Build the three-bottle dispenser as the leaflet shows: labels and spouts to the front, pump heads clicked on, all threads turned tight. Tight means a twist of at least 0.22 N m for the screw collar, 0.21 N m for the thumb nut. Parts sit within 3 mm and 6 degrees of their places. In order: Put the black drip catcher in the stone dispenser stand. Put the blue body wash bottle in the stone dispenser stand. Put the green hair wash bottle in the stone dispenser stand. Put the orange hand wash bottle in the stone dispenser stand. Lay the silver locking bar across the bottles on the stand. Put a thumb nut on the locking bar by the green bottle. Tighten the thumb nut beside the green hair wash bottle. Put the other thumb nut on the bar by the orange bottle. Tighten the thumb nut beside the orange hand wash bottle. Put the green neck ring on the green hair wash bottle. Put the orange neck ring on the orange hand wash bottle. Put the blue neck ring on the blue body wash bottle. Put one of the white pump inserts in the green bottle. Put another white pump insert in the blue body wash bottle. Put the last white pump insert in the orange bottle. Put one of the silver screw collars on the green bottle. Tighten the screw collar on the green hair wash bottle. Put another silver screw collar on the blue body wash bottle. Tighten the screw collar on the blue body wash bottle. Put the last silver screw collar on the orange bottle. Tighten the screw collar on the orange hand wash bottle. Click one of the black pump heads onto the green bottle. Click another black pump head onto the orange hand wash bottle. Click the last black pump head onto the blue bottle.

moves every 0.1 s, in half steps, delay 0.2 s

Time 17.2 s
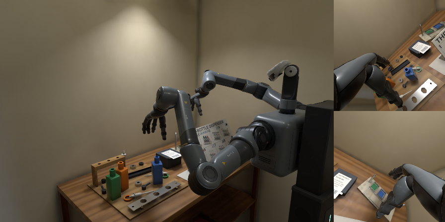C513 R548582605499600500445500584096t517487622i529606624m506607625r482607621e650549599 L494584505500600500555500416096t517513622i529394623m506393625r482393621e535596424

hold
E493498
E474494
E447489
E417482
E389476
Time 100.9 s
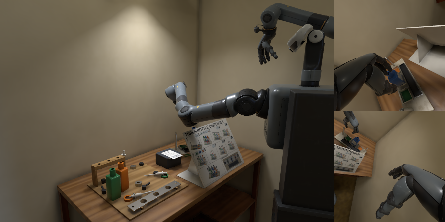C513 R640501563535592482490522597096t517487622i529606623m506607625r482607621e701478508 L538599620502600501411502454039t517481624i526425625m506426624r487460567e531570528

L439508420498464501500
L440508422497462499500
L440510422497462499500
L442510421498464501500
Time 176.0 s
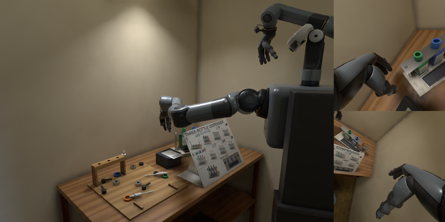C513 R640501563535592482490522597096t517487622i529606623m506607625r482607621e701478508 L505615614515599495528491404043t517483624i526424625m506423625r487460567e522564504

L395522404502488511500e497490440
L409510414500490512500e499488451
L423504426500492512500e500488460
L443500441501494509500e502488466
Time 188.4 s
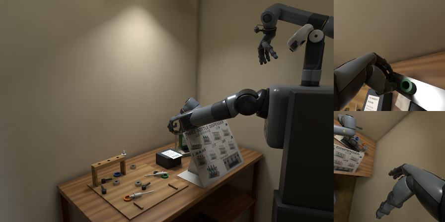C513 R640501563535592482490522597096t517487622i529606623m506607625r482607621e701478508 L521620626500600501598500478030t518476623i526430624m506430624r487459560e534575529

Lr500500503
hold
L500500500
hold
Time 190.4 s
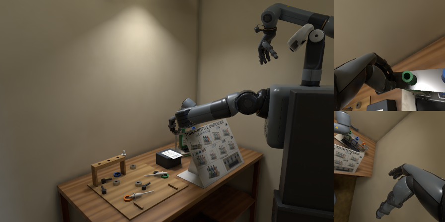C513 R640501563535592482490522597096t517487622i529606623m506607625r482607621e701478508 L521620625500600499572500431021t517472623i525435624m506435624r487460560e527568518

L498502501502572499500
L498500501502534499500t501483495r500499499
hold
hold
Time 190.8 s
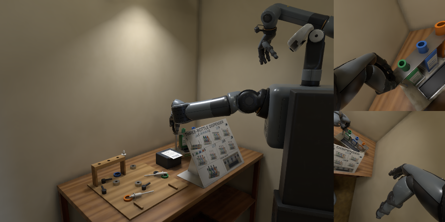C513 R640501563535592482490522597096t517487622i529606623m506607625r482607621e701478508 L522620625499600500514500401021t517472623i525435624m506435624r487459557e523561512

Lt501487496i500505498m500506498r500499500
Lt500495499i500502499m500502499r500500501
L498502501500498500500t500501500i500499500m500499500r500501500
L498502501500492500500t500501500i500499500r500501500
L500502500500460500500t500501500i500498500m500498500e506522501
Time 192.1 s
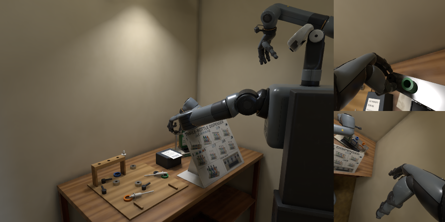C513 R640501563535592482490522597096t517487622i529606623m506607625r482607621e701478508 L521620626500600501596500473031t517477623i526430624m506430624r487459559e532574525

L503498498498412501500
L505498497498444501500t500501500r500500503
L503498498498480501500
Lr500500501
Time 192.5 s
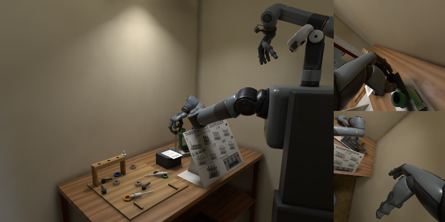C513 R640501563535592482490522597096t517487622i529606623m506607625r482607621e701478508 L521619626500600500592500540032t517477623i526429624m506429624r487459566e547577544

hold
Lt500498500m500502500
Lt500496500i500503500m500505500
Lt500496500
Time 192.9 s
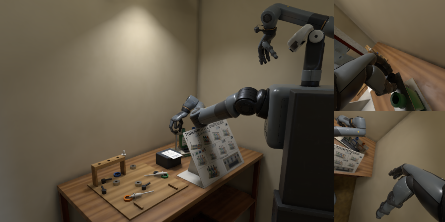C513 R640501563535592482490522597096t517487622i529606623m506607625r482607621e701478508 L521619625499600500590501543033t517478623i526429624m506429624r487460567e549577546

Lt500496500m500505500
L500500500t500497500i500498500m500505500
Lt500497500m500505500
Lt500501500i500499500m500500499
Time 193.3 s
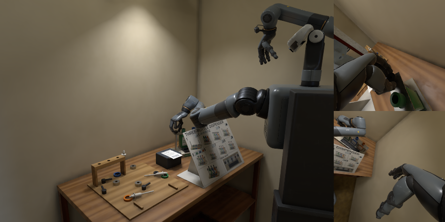C513 R640501563535592482490522597096t517487622i529606623m506607625r482607621e701478508 L521619625499600500590501543024t517473623i526431624m506435624r487460567e549577546

Lt500495499i500503500m500502499r500500499
Lt501489497i500506499m500505498r500500497
Lt501485496i499508499m500508497
L500500500500504500500t501489497i500505499m500506497r500500497
L498500501502536499500m500506498r500500497
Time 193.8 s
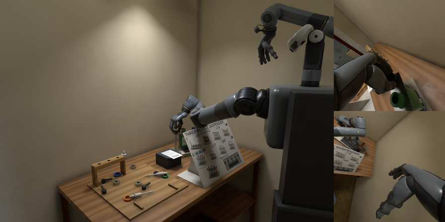C513 R640501563535592482490522597096t517487622i529606623m506607625r482607621e701478508 L521619625499600500590501543021t517471623i526431624m506436624r487459566e549577546

L497500499502574499500r500500497
L496500500500594500500t502488497i500506499m500507498r500500497e425486417
L497502502499600498500t502486496i499507498m500508497r500500497
L497502502499602498500t502484495m500508497
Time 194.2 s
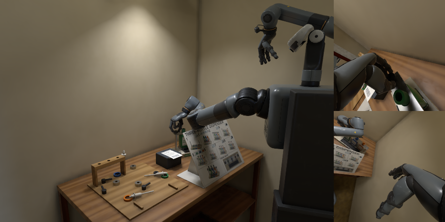C513 R641501563535592482490522597096t517487622i529606623m506607625r482607621e701478508 L521619625500600500599500517020t517471623i525432624m506436624r487459562e542578539

L498502504500604500500r500499498
L498502504500606500500t502483495r500499498
L498502504499606498500e465456442
L499502503499602498500
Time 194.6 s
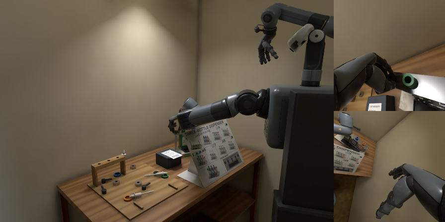C513 R640501562535592482490522597096t517487622i529606623m506607625r482607621e701478508 L521619625500600500588500452020t517471623i525433624m506438624r487459559e529571521

L499502503500594500500r500499499
L499502503502560499500
L501502502502524499500
hold
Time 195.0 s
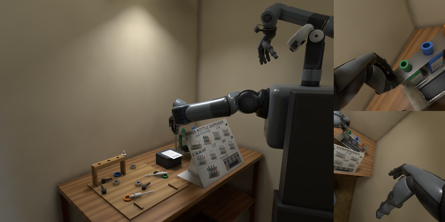C513 R640501563535592482490522597096t517487622i529606623m506607625r482607621e701478508 L521619625499600499521500402020t517471623i525433624m506438624r487458557e523562512

hold
Lt501486496i500505499m500506498
Lt501494499i500502500m500502499
Lt500501500i500499500m500499500
L502502503500492500500t500501500i500499500m500499500
L501502502500458500500t500501500i500498500m500498500e507524503
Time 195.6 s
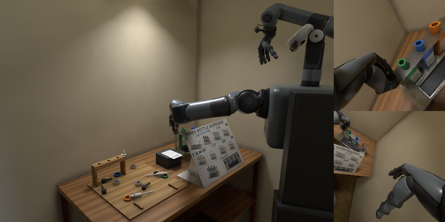C513 R640501563535592482490522597096t517487622i529606623m506607625r482607621e701478508 L521619625500600501510501401021t517472623i525432624m506437624r486458556e522561512

L503502501500422500500t500501500i500497500m500498500
L503500501500402500500t501502500m500497500
L502496503501396502500i500499500
L501496502501394502500i500502500
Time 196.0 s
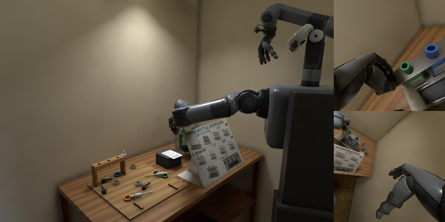C513 R640501563535592482490522597096t517487622i529606623m506607625r482607621e701478508 L521620625500600500547500412027t516475623i526430624m506434624r486458556e524566513

L503496501501394502500m500499500r500500501
L503496501501394502500t500501500i500501500m500496500r500501505
L503496501499396503500i500499500r500503506
L503496498499398503500r500502506e570508590
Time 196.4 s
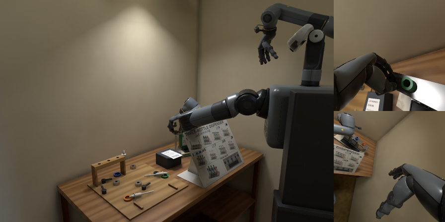C513 R641501563535592482490522597096t517487622i529606623m506607625r482607621e701478508 L521620626501600500596499471028t517476623i526431624m506432624r486458557e532574525

L504496500499408503500i500498500r500501505
L503496498498442504500
L503496498498478504500t500501500r500500502
hold
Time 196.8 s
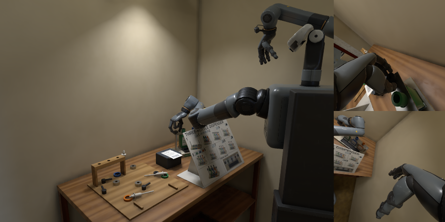C513 R641501563535592482490522597096t517487622i529606623m506607625r482607621e701478508 L521620626501600500592499539031t517477623i526429624m506429624r487460565e547577544

Li500500501r500500501
hold
hold
Lt500496500i500504500m500504500
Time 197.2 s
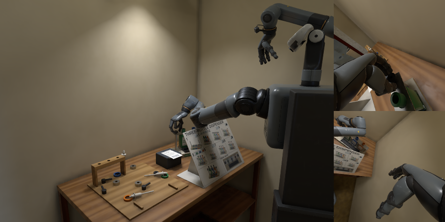C513 R640501563535592482490522597096t517487622i529606623m506607625r482607621e701478508 L521619625500600500590500543032t517477623i526429625m506429624r487460566e549577546

L500500500i499506500
Li499506500m500504501
Lt500497500i500500499m500504500
Lt500501500i500499499m500505500
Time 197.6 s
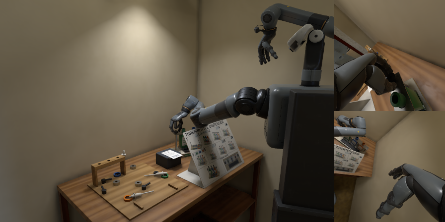C513 R640501563535592482490522597096t517487622i529606623m506607625r482607621e701478508 L521619625500600500590501543026t517474623i525432625m506433624r487460566e549577546

Lm500505500
Lt500496499i500504499m500502499
Lt500490498i499507499m500504498r500500497
Lt501488497i499507499m500505497
Lm500506498r500500497
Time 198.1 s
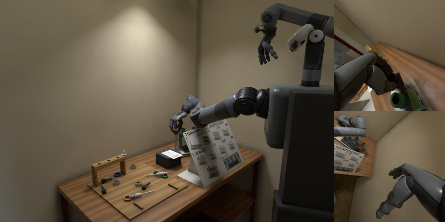C513 R640501563535592482490522597096t517487622i529606623m506607625r482607621e701478508 L521619625500600500590501543024t517474623i525432624m506435625r487460566e549577546

L500500500500518500500t501489498i499507499m500506498r500500497
L498500501502556499500r500500497
L497500502502586499500t501488497i499508498m500507497r500500497
L497502502500598500500t502485496i499509498r500500497
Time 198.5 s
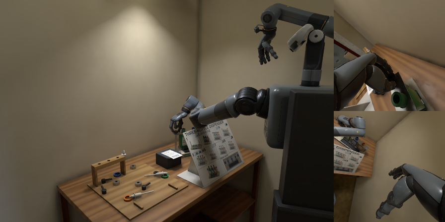C513 R641501563535592482490522597096t517487622i529606623m506607625r482607621e701478508 L521619625500600500594501533022t517472623i525433625m506436625r487460562e548577545

L497502502500602500500t502483495i499509497m500508497e430470414
L498502504499602498500r500499498
L499502503499604498500
L499502503499604498500m500506498r500499499
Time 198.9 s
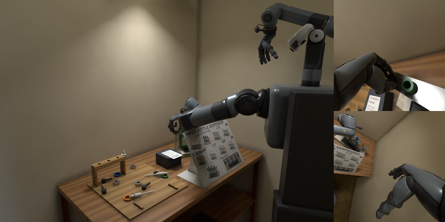C513 R640501562535592482490522597096t517487622i529606623m506607625r482607621e701478508 L521619625499600500591500460021t517473623i525434624m506437624r487460559e533575527

L499502503500602500500
L501502502500596500500r500499499
L501502502500578500500
L502502503502540499500
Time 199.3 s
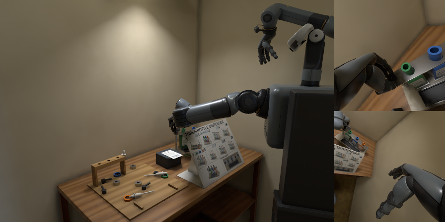C513 R640501563535592482490522597096t517487622i529606623m506607625r482607621e701478508 L521619625499600500536500407021t517472623i525434624m506437624r487459557e524566513

hold
hold
hold
Lt501490498i500505499m500504499
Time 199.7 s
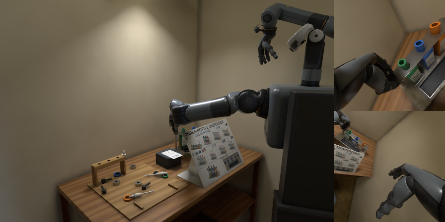C513 R640501563535592482490522597096t517487622i529606623m506607625r482607621e701478508 L521619625500600501510501401021t517473623i525434624m506437624r487458557e523563511

Lt500498500i500501500m500501500
Lt500501500i500499500m500499500
L503502501498492501500t500501500i500498500m500498500
L500502500498458501500t500501500i500497500m500498500
L500502500500422500500t501501500i500497500m500497500e513536513
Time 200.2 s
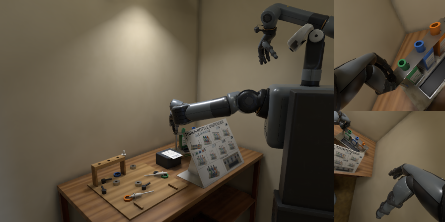C513 R640501563535592482490522597096t517487622i529606623m506607625r482607621e701478508 L521619625500600501511501401024t516475624i525433624m506436625r487458557e523563512

L501500502500402500500t501502500m500497500
L501498502501396502500t500501500
R500500500 L500496500502394503500m500497500r500501502
L499498498501392502500r500501505
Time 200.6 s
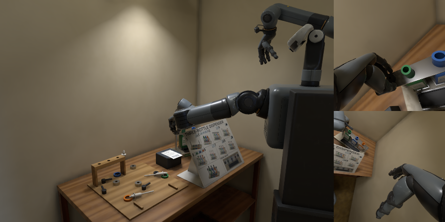C513 R640501563535592482490522597096t517487622i529606623m506607625r482607621e701478508 L521619626501600499563499422029t517477624i526430624m506432625r487458557e526569515

L500496500501394502500t500501500i500499500m500498500r500501505
L503496501499394503500r500501506e567518592
R503500501 L506496501498400504500r500501505
L504496500498410504500r500500504
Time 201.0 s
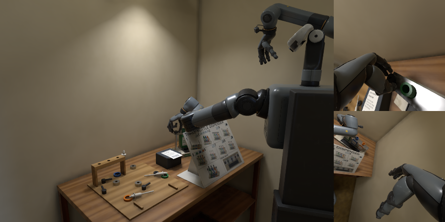C513 R640501563535592482490522597096t517487622i529606623m506607625r482607621e701478508 L521620626501600501600499491031t516477624i526429624m506429625r487459562e536577530

L505496497499442503500
L503496498499478503500
hold
hold
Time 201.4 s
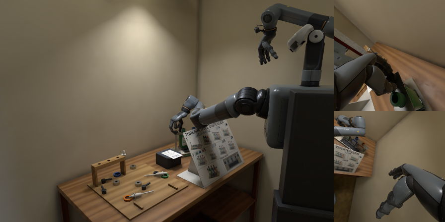C513 R641501563535592482490522597096t517487622i529606623m506607625r482607621e701478508 L521619626500600500590500543032t516478624i526429624m506429625r487460566e549578546

hold
hold
L498500501500538500500
L498500501500570500500
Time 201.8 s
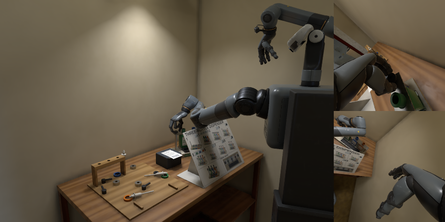C513 R640501563535592482490522597096t517487622i529606623m506607625r482607621e701478508 L521619625500600500590500544032t516478624i526429624m506429625r487460566e550577546

L500498496500552500500
R497498495
L500500500500504500500
hold
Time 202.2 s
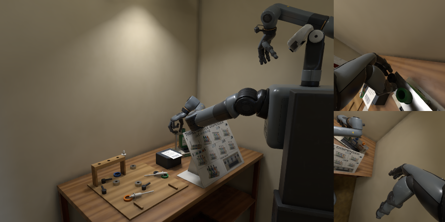C513 R640501563535592482490522597096t517487622i529606623m506607625r482607621e701478508 L521619625500600500599500511032t516478624i526429624m506429625r487460566e542578538

hold
Lt500497500i500502500m500503500
Lt500495500i500504500m500505500
Lt500495500m500505500
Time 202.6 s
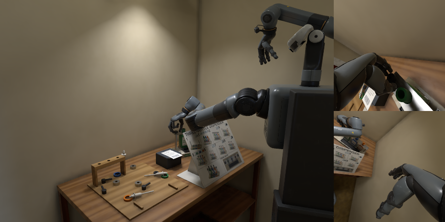C513 R641501563535592482490523597096t517487622i529606623m506607625r482607621e701478508 L521619626499600500600501510032t516478624i526429624m506429625r487460566e542578537

Lt500496500i500504500m500505500
Lt500501500i500504500m500505500
Lt500499500i500499500m500501500
Lt501492498i500502499m500503498r500500499
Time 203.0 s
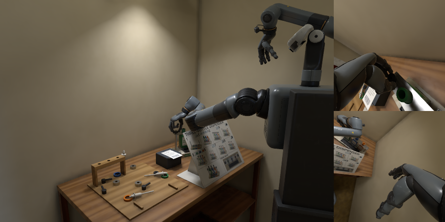C513 R640501563535592482490522597096t517487622i529606623m506607625r482607621e701478508 L521619625499600500600501510024t516474624i525432625m506435625r487460566e542578537

Lt502484496i500505499m500506497r500500497
L503500501500506500500t502481494i499508498m500508496
L498500501500542500500t502483495r500500497e466486462
L497500502500582500500t502486496m500508497r500500497
L497500502501600497500t502484496i499508498r500500497
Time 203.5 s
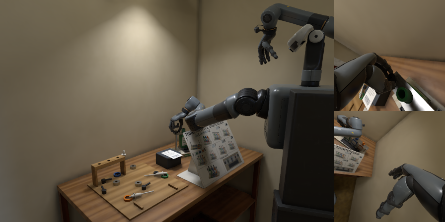C513 R640501563535592482490522597096t517487622i529606623m506607625r482607621e701478508 L521619625499600500600501508021t516471623i525433624m506435624r487460564e541578537

L497500502501606497500t502483495m500508497r500500497
L498502504500606500500i499508498r500500497
L499502503500606500500
L499502503499602498500t502482495m500507498r500499498e473456458
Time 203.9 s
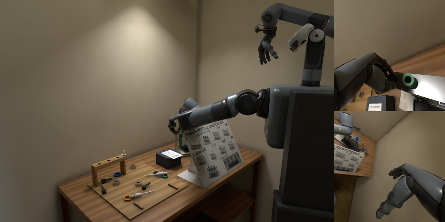C513 R640501562535592483490522597096t517487622i529606623m506607625r482607621e701478508 L521619625500600500582500443020t517472623i525434624m506437624r487459560e529573521

L501502502499592498500
L501500502502558499500
L501500502502522499500r500499499
hold
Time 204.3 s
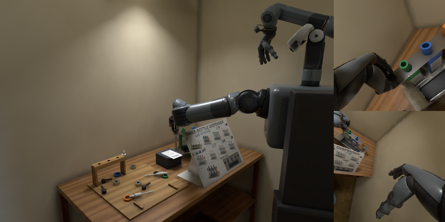C513 R640501563535592482490522597096t517487622i529606623m506607625r482607621e701478508 L521619625499600499520499402020t517472623i525434624m506436624r487459558e523564512

hold
L501502502t501486496i499507498m500506497
L501502502500498500500t500495499i500502499m500502499
Lt500501500i500499500m500499500
L503502501500492500500t500501500m500499500
L503502501500456500500t500501500i500498500m500498500e507526500
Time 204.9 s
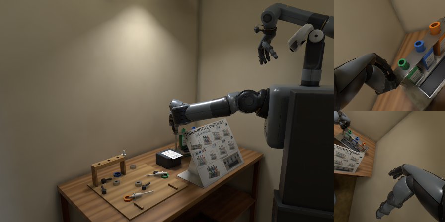C513 R640501563535592482490522597096t517487622i529606623m506607625r482607621e701478508 L521619625500600500510500401021t517473623i525434624m506437624r486458557e523563512

L501502502500418500500t500501500i500497500m500498500
L501500502501398502500t501503500i500496500m500497500
L501496502501394502500i500499500m500497500
L501496502501394502500r500500501
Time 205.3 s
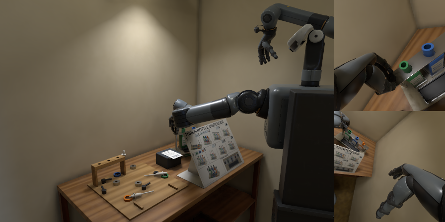C513 R640501563535592482490522597096t517487622i529606623m506607625r482607621e701478508 L521620625501600500540500409026t516475623i526431624m506433624r486458557e524568513

L501496502501392502500m500497500r500501505
L501496502499392503500i500499500r500501505
L503496501499396503500r500501505
L503496498499402503500r500501505e570504586
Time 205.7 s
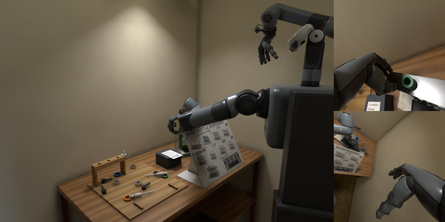C513 R640501563535592482490522597096t517487622i529606623m506607625r482607621e701478508 L521620626501600500594499465031t517477623i526430624m506430624r487458558e533576526

L503496498499414503500r500501504
L502494499498446504500
Lr500500501
Lr500500501
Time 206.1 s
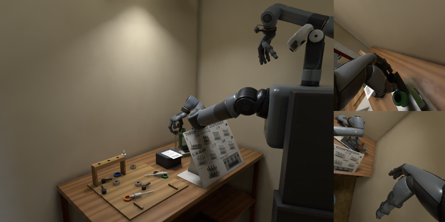C513 R640501563535592482490522597096t517487622i529606623m506607625r482607621e701478508 L521620626501600501593499536032t517478623i526429624m506429624r487460565e548578544

L501500497501500502500
hold
L500500500
hold
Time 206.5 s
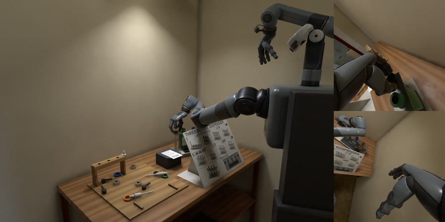C513 R640501563535592482490522597096t517487622i529606623m506607625r482607621e701478508 L521619625500600500590500544032t517478623i526429624m506429624r487460566e550578547

hold
L498500501500538500500
L497500499500570500500
L500498496500552500500
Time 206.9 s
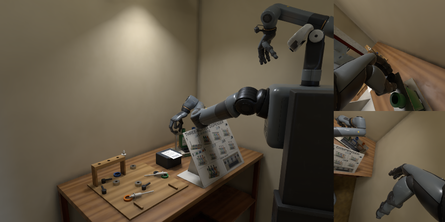C513 R640501563535592482490522597096t517487622i529606623m506607625r482607621e701478508 L521619626500600500590500544032t517478623i526429624m506429624r487460567e550578546

L501496497500520500500
hold
hold
hold
